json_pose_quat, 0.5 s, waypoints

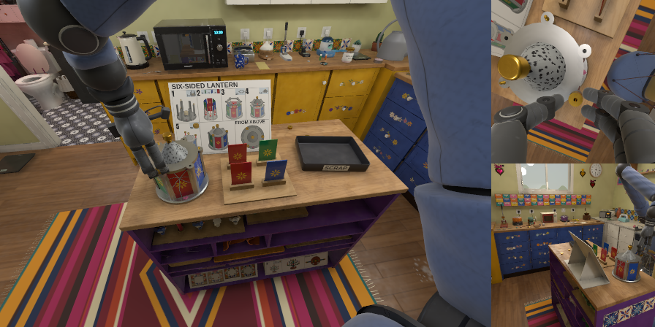R 576 159 183, 11 -5 -99, -95 -29 -9, 28, tips 0 -26 177, 15 24 178, -15 24 178. Camera 137 -17 554, 72 -13 -68, -18 -98 0
{"arm": {"position": [0.576, 0.159, 0.183], "rotation": [0.014, -0.800, 0.597, -0.059], "gripper": 0.028, "thumb": [0.000, -0.026, 0.177], "index": [0.015, 0.024, 0.178], "middle": [-0.015, 0.024, 0.178]}}

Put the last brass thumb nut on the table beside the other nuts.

{"arm": {"position": [0.575, 0.156, 0.183], "rotation": [0.038, -0.428, 0.902, -0.047], "thumb": [0.000, -0.026, 0.176]}}
